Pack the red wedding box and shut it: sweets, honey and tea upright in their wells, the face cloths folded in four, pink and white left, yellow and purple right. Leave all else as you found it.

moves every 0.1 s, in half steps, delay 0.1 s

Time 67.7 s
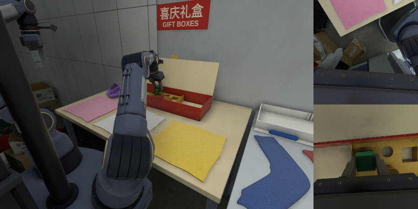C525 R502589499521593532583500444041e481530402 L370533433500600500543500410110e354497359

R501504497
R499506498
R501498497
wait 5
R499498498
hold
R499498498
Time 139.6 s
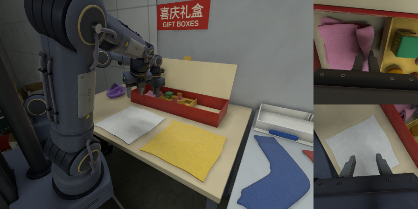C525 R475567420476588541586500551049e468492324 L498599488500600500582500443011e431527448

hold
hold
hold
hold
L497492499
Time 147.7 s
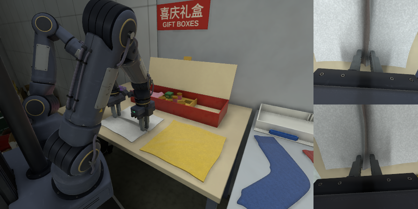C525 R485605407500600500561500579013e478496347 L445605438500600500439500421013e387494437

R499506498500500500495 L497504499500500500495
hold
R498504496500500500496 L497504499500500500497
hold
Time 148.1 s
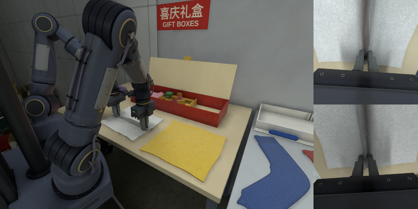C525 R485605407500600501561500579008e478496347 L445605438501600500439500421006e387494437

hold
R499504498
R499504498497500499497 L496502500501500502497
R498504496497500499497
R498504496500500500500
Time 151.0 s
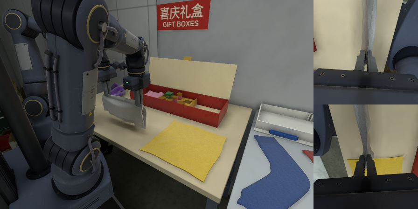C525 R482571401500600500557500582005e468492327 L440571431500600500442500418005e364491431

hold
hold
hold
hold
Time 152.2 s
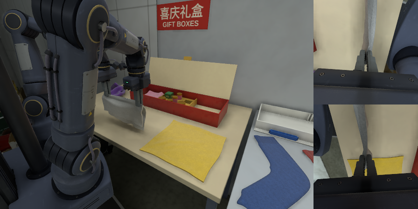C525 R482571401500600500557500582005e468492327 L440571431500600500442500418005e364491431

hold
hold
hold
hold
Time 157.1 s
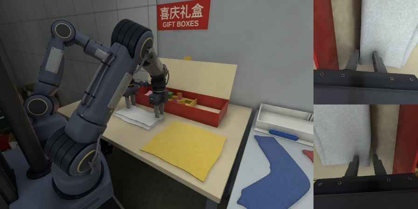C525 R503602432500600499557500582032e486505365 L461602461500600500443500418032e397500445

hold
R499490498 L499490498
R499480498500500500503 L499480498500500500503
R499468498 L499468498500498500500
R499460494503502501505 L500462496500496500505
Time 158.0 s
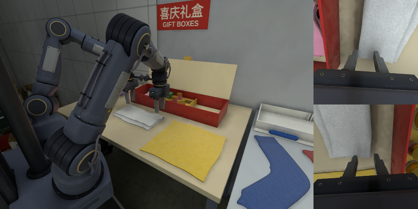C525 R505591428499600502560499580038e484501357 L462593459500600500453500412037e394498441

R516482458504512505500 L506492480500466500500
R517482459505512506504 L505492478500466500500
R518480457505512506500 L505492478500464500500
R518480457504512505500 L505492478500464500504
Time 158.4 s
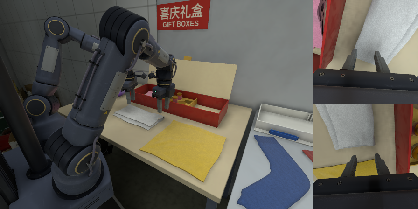C525 R509588419494600506567499574042e484499348 L463591454500600500477500403041e395497438

R516480458506512504500 L505492478500466500500
R517482459507514506503 L505492478500466500500
R517482459505514506500 L505494478500466500500
R517482459504512505500 L506494480500466500504e508496479
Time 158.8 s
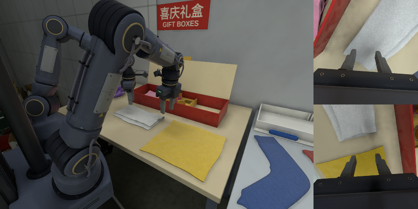C525 R513584411491599511574499567045e482497339 L465590450500600500503500400045e396496435

R517480459504512505500 L504492480500466500500
R519480459504512505503 L505492478500466500503
R516480462507512506500 L506494480500466500500
R513480466509514505500 L507496481500466500503
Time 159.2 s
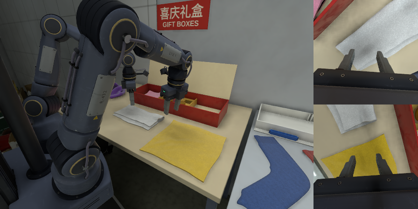C525 R517580402489598516580500560048e479496332 L466588445499600500529500404052e398495431

R512480468509514505500 L508498483502466499500
R511480471510514507500 L509500485502466499503
R510480474511514506500 L509502485500466500500
R510478474511514506500 L509502485500466500504
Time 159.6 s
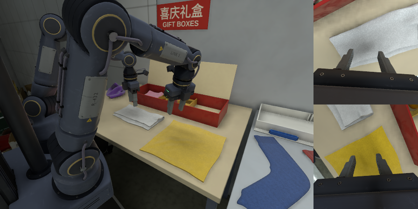C525 R520576395487596524586499551048e476495327 L469588442500600500553500415058e400495428

R508478474511514506500 L509502485500466500500
R510478474511516506500 L509502487500466500503
R508480474511514506500 L509500487500468500500
R509482476509512505500 L508500488500470500500
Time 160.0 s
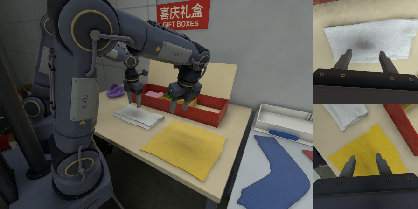C525 R523571390486593534591499541048e472494322 L471589439499600500573501431065e403495425

R505486482506510504500 L505500491499478498500
R504490489505506502500 L502500495499486498500
R500494496 L499500498500494500500
hold
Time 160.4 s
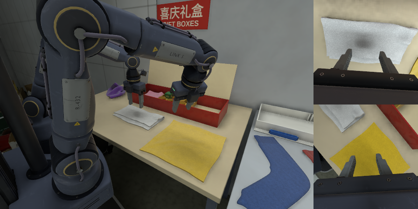C525 R524569386485591539594500535048e470494321 L472589437500600500582500443065e404496424

R497498499500500500500
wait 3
R496498502
R495498502 L496498500
hold
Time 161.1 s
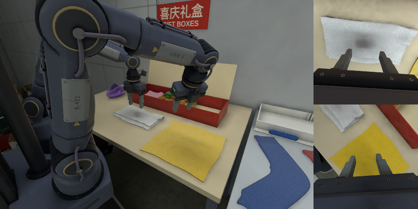C525 R524569386485591539594500535048e470494321 L472589437499600500582500443065e404495424

L498498501
hold
hold
L498506501
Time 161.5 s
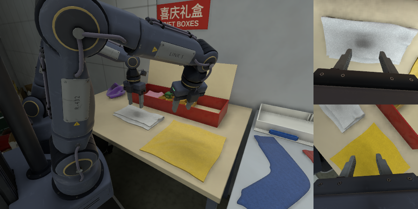C525 R524569386485591539594500535048e470494321 L472589437499600500582500443065e404495424

L499516503
L497528503
L498538505
L501542506
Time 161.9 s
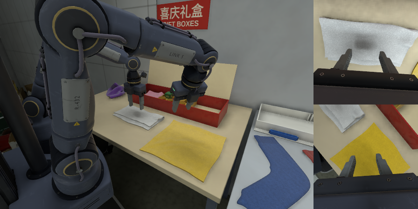C525 R524569386485591539594500535048e470494321 L472594438499600500582500443065e407497424

L501540506501500497500
L498532505
L497520503
L498510501
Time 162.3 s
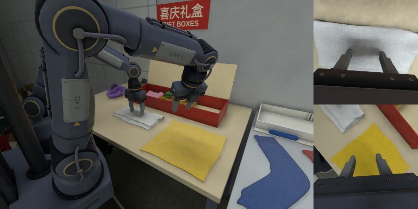C525 R524569386485591539594500535048e470494321 L473602439500600500582500443065e410499425

hold
hold
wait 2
L498502501
L498504501
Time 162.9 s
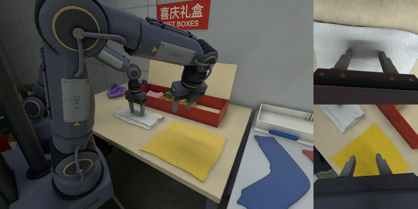C525 R524569386485591539594500535048e470494321 L473603439500600500582500443065e410499425

L497506499
L497506499
hold
L497504499500500500492
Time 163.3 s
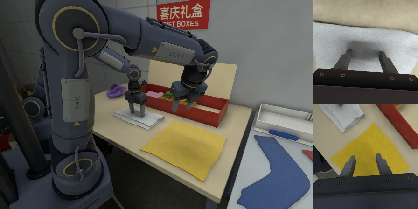C525 R524569386485591539594500535048e470494321 L473604439500600500582500443065e411499425

hold
hold
hold
L497504499
hold
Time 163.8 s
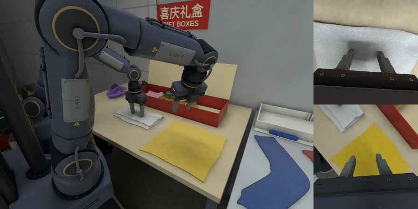C525 R524569386485591539594500535048e470494321 L473604439500600500582500443057e411499425

L496504500500500500492
hold
hold
L498504501
L498504501500500500492
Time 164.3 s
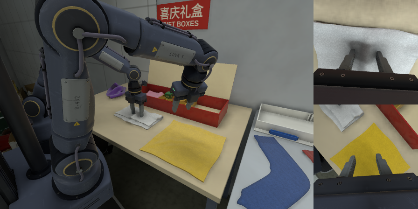C525 R524569386485591539594500535048e470494321 L473604439500600500582500443050e411499425

hold
hold
hold
L496504500498500501492
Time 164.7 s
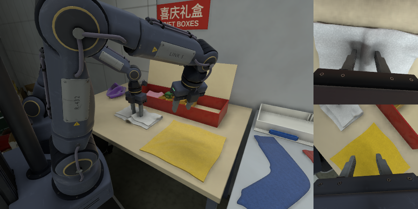C525 R524569386485591539594500535048e470494321 L473604439500600500582500443042e411499425

hold
L497504499500500500497
hold
L496504500500500500492
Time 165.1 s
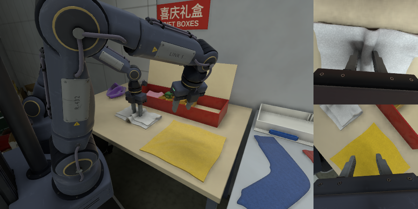C525 R524569386485591539594500535048e470494321 L473604439500600500582500443032e411499425

hold
hold
hold
L497504499500500500492
hold
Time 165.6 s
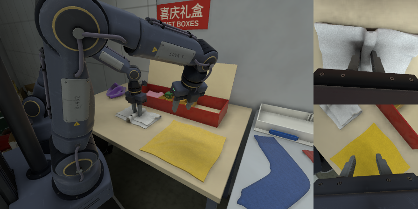C525 R524569386485591539594500535048e470494321 L473604439501600500582500443020e411499425

hold
hold
L498506501500500500492
hold
L497504499500500500494
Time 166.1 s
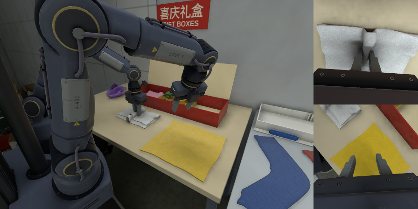C525 R524569386485591539594500535048e470494321 L473604439500600500582500443014e411499425

hold
L497506499500500500495
L497504499
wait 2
L497504499500500500496
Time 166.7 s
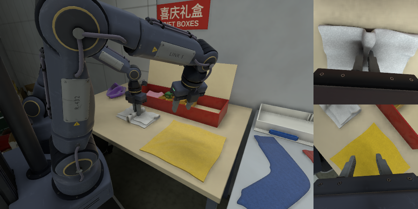C525 R524569386485591539594500535048e470494321 L473604439500600501582500443010e411499425

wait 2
L497496499
L497486499
L497470499
L498456501
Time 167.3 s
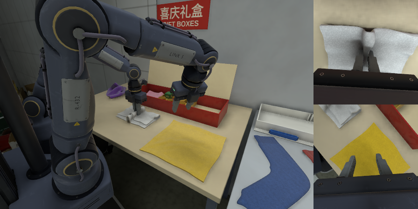C525 R524569386485591539594500535048e470494321 L473601439500600500582500443010e409498425

L498446501498498501500
L498444501
L497446499
L497444499
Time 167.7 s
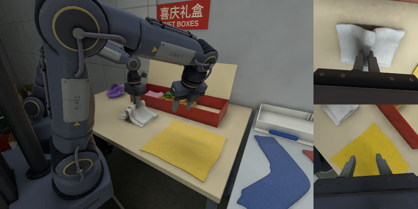C525 R524569386485591539594500535048e470494321 L473589439500600500582500443010e404496425

L498444501
L497446503
L489450509
L479450516
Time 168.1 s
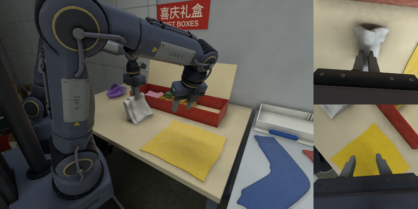C525 R524569386485591539594500535048e470494321 L472578440500600500582500443010e399494424

L470456525
L460460533
L456464538
L455468542
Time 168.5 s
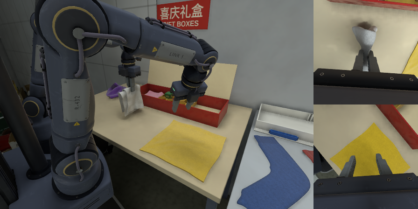C525 R524569386485591539594500535048e470494321 L465569447500600500583500444010e391492426

L454472549
L452478555
L452482559
L452486559
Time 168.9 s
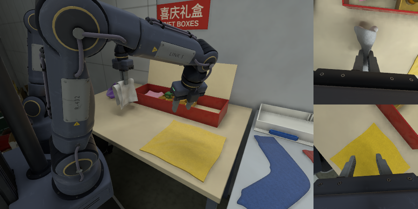C525 R524569386485591539594500535048e470494321 L455564458500600499582500443010e383491430

L452488559
L451486562
L451486562
L453486561
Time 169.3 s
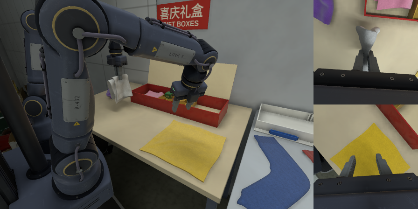C525 R524569387485591539594500535048e470494321 L446562470500600499582500443010e379491432

L456486562
L459488560
L475492557
L492494561
